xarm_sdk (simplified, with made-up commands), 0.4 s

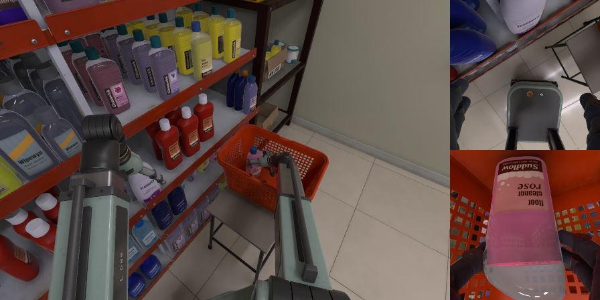R 718 -412 655, 72 17 -67, -23 97 0, 75, tips 0 -48 145, 12 44 146, -12 45 146. L 474 108 971, 11 0 -99, 0 -100 0, 126, tips 0 75 145, 12 -74 147, -12 -74 147. Camera 38 -26 1513, 66 -21 -72, -31 -95 0
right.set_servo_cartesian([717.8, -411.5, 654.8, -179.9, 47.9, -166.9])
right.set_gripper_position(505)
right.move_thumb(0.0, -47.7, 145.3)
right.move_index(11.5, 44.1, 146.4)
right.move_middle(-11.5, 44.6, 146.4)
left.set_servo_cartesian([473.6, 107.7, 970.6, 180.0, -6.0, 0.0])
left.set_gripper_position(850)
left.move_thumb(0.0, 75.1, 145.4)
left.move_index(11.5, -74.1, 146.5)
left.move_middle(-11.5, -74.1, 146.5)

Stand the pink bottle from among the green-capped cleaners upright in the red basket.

right.set_servo_cartesian([716.8, -411.3, 645.2, -179.9, 47.9, -166.9])
right.set_gripper_position(406)
right.move_thumb(0.0, -23.1, 141.8)
right.move_index(11.5, 23.6, 143.7)
right.move_middle(-11.5, 24.1, 143.6)
left.set_servo_cartesian([473.3, 108.0, 970.8, 179.9, -6.1, 0.0])
